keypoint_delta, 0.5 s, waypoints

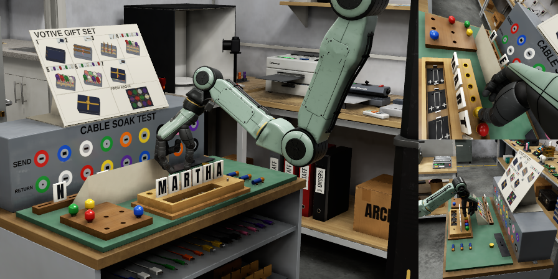R -82 525 1847, 17 99 1, -98 17 -6, 27, tips 20 34 149, 30 80 150, 8 80 150, -13 48 79. Base. Camera 627, 0 24 97, 100 -1 0

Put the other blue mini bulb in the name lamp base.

R498481493504499501493501500t499496499i500502500m500502500r500500500 B500500500
